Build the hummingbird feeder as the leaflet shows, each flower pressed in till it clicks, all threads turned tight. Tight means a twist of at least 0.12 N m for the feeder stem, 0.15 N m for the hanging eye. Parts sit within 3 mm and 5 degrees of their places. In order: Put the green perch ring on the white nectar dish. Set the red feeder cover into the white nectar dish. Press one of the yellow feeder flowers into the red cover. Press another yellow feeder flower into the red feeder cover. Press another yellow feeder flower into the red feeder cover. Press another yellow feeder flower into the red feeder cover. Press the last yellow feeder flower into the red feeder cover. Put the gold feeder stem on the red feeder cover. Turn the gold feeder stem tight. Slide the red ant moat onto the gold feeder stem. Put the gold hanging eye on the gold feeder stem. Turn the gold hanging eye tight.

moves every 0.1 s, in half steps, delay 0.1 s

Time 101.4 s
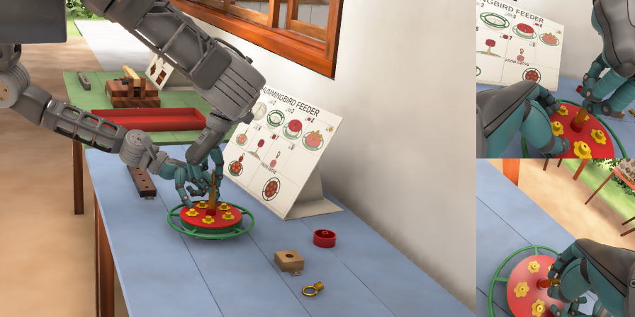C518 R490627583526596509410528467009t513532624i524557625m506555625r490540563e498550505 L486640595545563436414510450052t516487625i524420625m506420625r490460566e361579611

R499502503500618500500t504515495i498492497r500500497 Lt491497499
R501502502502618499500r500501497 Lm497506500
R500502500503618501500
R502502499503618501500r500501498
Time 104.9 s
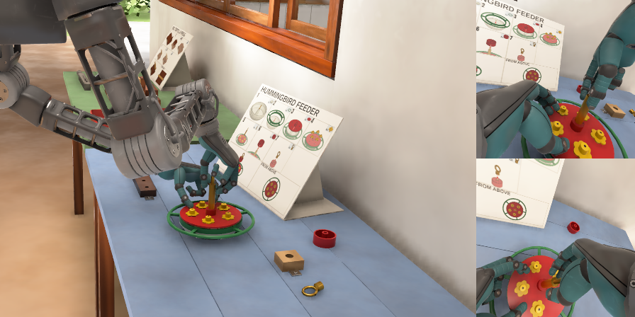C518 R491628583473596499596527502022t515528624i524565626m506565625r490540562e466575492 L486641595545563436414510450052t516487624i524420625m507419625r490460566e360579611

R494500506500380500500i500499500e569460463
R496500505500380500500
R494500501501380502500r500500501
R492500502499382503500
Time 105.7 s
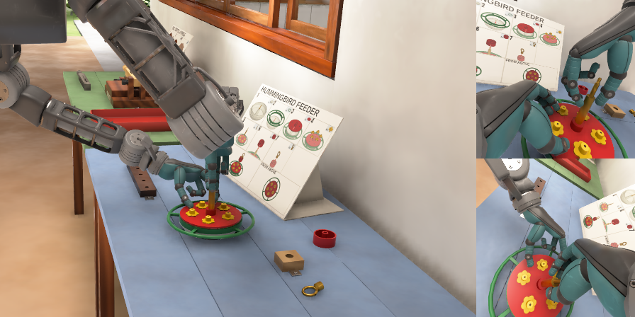C518 R491628583505596472488528595020t515529624i524564626m506565625r490540566e490559485 L486641595545563436414510450052t516487624i524420625m507419625r490460566e360579611

R491502496498380501500 Lm496505500
R492500498498380501500
R492500495498380501500
R494500494498380501500 Lt491498499
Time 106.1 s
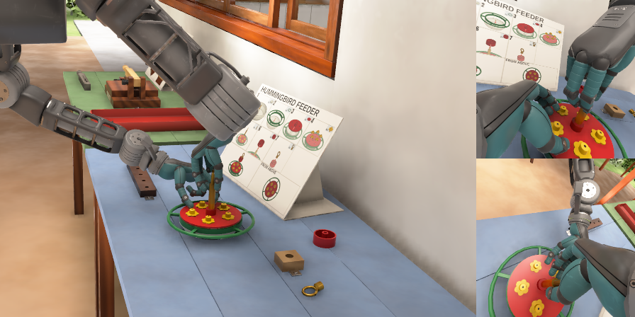C518 R490628583523596485421528554020t515529624i524564626m506565625r490540566e496553494 L486641595545563436414510450052t516486625i524420625m506419625r490460566e360579611

R496502493497380499500
R498502492497380499500
R499500494499380498500 Lm497505500
R499500494500380500500
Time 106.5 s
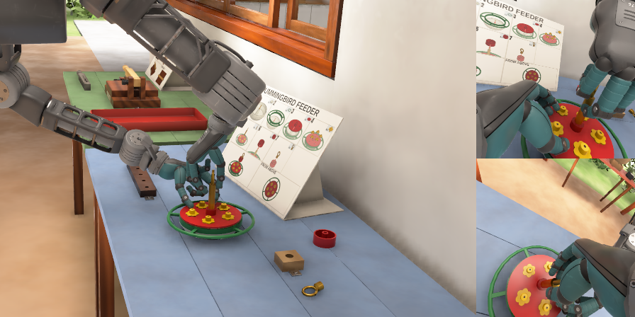C518 R490628583528596504405528486020t515529624i524564626m506565625r490540566e498549504 L486640595545563436414510450052t516487625i524420625m506420625r490460566e360579611

R500500493498388501500 Lt491498499
R500502496497428499500
hold
R497502499500496500500 Lt491498499
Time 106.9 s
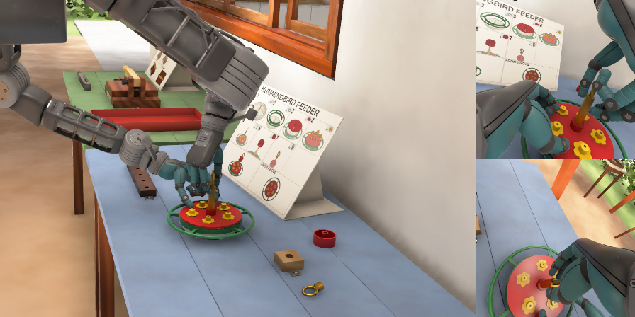C518 R490628582516596523444528422020t515529624i524564626m506565625r490540566e500546510 L486640595545563436414510450052t516487624i524420625m506420625r490460566e360579611

hold
hold
Rt500505500i500494500m500495500
R497500499500502500500
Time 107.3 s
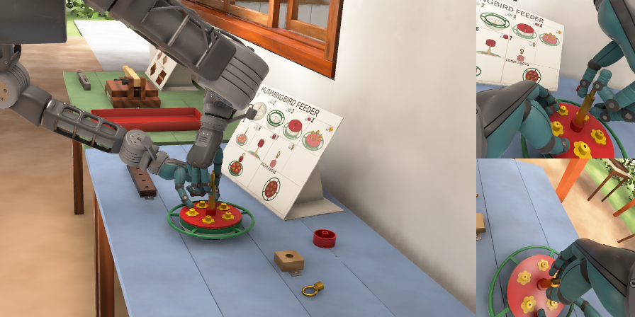C518 R490628582515596523448528419020t515529624i524564626m506565625r490540566e500546511 L486641595545563436414510450052t516487624i524420625m506420625r490460566e360579611

R497500499500504500500t500503500i500494500m500495500
Rt500499500i500494500m500495500
R496502498500504500500i499499500m500495500
R497502499500506500500m500495500 Lm498505501
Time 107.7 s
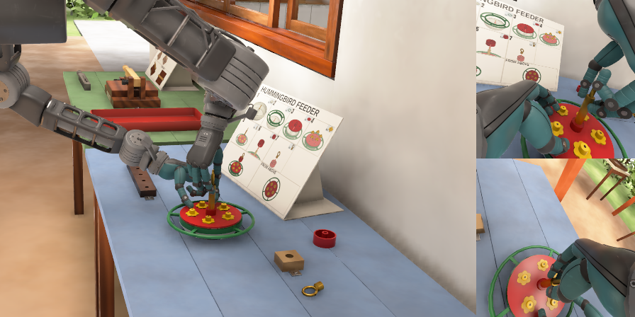C518 R490628582515596523446528420013t515531625i524558626m506559625r490540566e500546510 L486641595545563436414510450052t516487624i524420625m506420625r490460566e360579611

R497502499500514500500i499500499
R497500502500528500500t501508498i500494498m500498498r500500499e502500496
R497500502500562500500t501513497i499491498m500496497r500500497
R496500505501596502500
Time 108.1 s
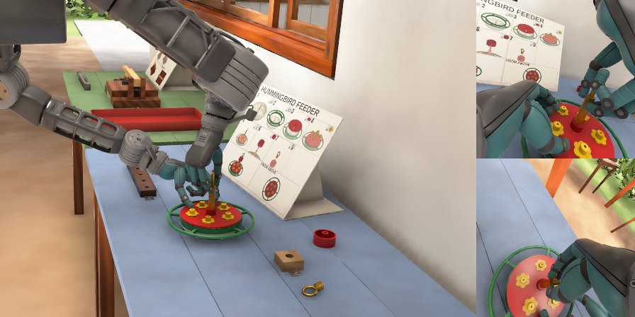C518 R490628582519596520435528429011t515531625i524557626m506556625r490540566e500546510 L486641595545563437414511450052t516487624i524420625m507420625r490460566e360579611

R496502505501614502500m499495498r500500497 Lm497504500
R498502504501616502500t502512496i498492497m499494497r500500497 Lt491498500
R499502505502616499500t503512496r500500497
R500502504502616499500t504513496i498492497r500500497e492516449
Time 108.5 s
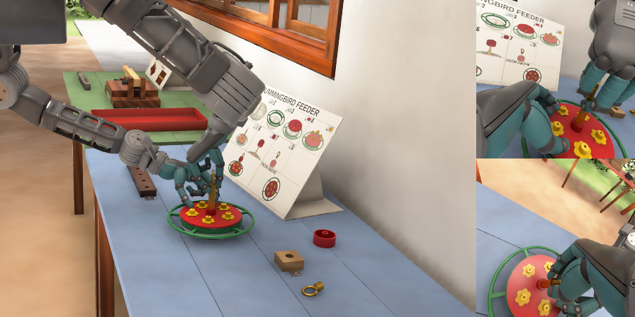C518 R490628583527596501404527496009t513532624i524556626m506556625r490540562e498550503 L486641595545563436414510450052t516486625i524420625m507420625r490460566e360579611

R502500503503618501500t504515496i498491497m500494497r500501497
R503500501501618502500 Lt491499499
R503502501501616502500r500501498
R502502499500616500500i497490496m500493497r500501498
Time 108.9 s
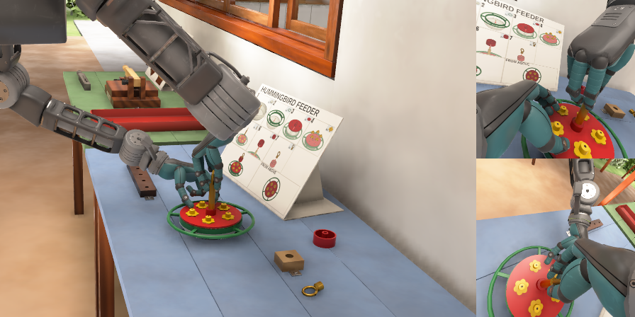C518 R491628583519596480432527568009t514533624i525556626m506556625r490541558e496554493 L486641595545563436414510450052t516486625i524420625m507420625r490460566e360579611

R502502499500616500500 Lt491499499
R502502496500618500500
R502502496500618500500r500501499
R501502495500616500500
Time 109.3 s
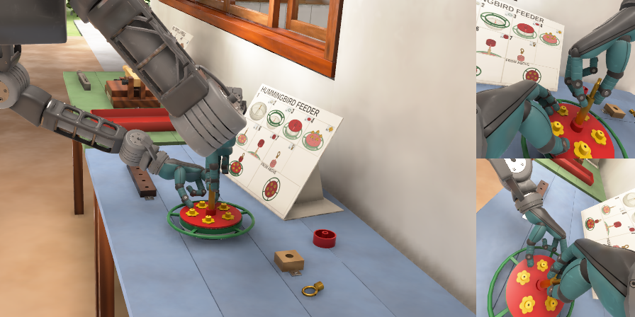C518 R491628583498596472504528596009t514533625i524557626m506556625r490542556e490559485 L486641595545563436414510450052t516487624i524420625m507420625r490460566e360579611

R499502494500616500500
R499502494500618500500 Lm497503500
R498502492500618500500
R498502492500616500500e441536531
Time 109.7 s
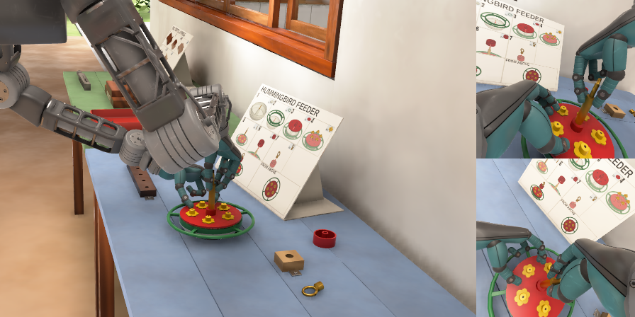C518 R492628583479596483573528563009t514532625i524557626m506555625r490543556e480567484 L486641595545563436414510450052t516487624i524420625m506420625r490460566e360579611

R496502493498616501500e441532542
R494502494498618501500e438530552 Lm496504500
R493502492498618501500t504515495m500495497e435528558 Lt491500499
R491502494500618500500e433522564
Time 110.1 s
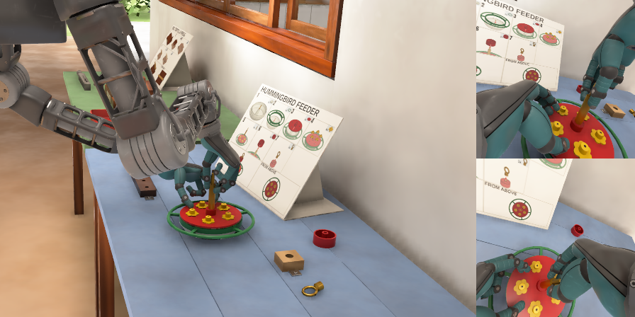C518 R492628582472596504595528489009t514532625i524556626m506555625r490543556e468574491 L486641595545563436414510450052t516486624i524420625m506420625r490460566e360579611

R490502495498618501500e435516567
R491502496498610501500 Lt491500500
R492502498498570501500 Lm497504501
R495500499498528501500
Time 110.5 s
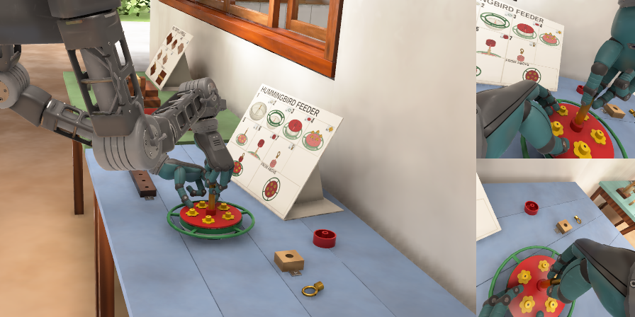C518 R491628582483596522560528425009t514532624i524556626m506555624r490543556e455578504 L486641595545563436414510450052t516486624i524420625m506420625r490460566e360579611

hold
R497502499500500500500t504513496i498491497m499496499
Rt504511497i498492497m500497499
Rt504512497m500497499 Lm497503500
